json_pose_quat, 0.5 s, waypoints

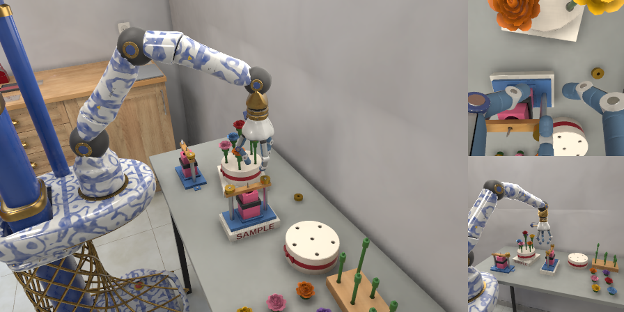R 497 -260 172, -1 0 -100, 79 -61 -1, 44, tips 0 -30 146, 26 15 146, -26 15 147. Base. Camera 77 -1016 735, 35 77 -53, 90 -44 -5
{"arm": {"position": [0.497, -0.260, 0.172], "rotation": [0.002, -0.898, -0.440, 0.005], "gripper": 0.044, "thumb": [0.000, -0.030, 0.146], "index": [0.026, 0.015, 0.146], "middle": [-0.026, 0.015, 0.147]}, "base": [0.000, 0.000, 0.000]}

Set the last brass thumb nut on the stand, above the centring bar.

{"arm": {"position": [0.589, -0.297, 0.113], "rotation": [-0.002, -0.677, -0.736, 0.002], "index": [0.027, 0.015, 0.146]}}
